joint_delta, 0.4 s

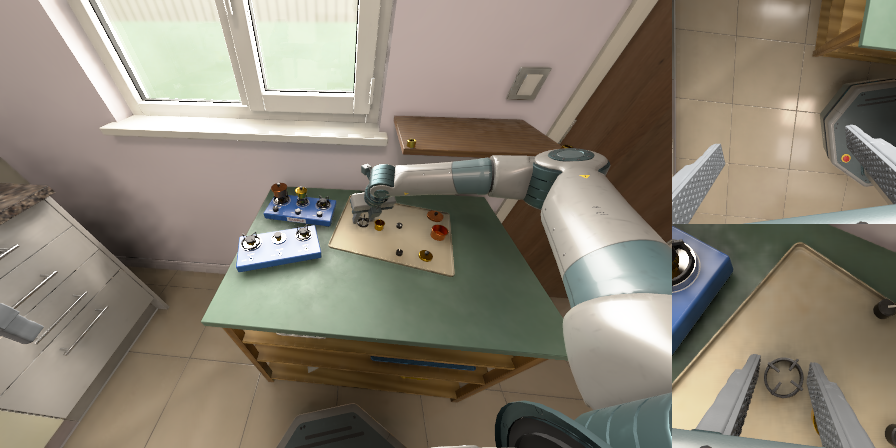R joints 89 40 -104 102 -120 64 70, 716 -211 807, 45 2 -89, 3 -100 0, 50. L joints 0 88 31 133 111 -113 47, 331 466 1025, 0 0 -100, 0 -100 0, 128. Torso joints 624. Base. Head -10 43. Camera 136 -12 1354, 72 -12 -69, -17 -99 0

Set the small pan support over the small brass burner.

R499500500503494501504480 B500500500
